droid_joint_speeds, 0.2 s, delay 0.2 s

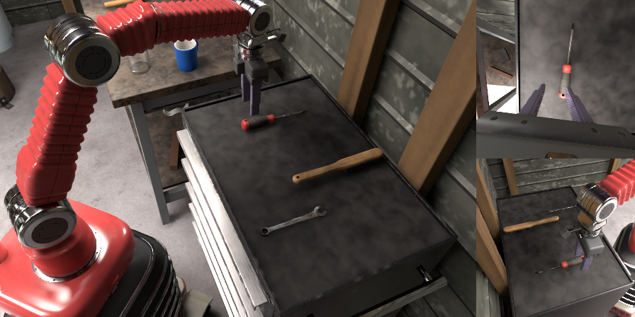R joints 31 25 79 0 75 17, 544 -309 67, 0 -1 -100, -74 -67 0, 54. Camera -273 -611 806, 61 26 -75, 38 -92 0

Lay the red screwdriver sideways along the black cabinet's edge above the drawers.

[0.03, 0.00, 0.01, 0.02, 0.00, -0.03, 0.58]
